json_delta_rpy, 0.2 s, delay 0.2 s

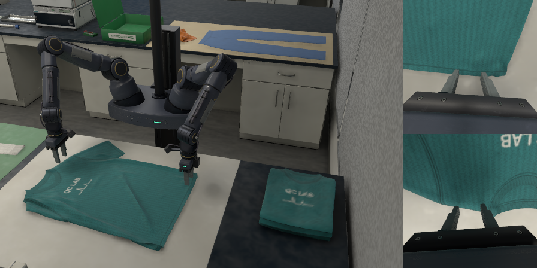R 490 -301 47, 0 0 -100, 100 0 0, 45. L 488 314 48, 0 0 -100, -100 0 0, 46. Base. Camera 1791 718 1128, -82 -22 -53, -26 97 0

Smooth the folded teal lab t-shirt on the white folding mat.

{"right": {"position": {"x": 0.1, "y": -0.5, "z": -1.6}}, "left": {"position": {"x": -0.4, "y": -0.7, "z": -2.2}}}
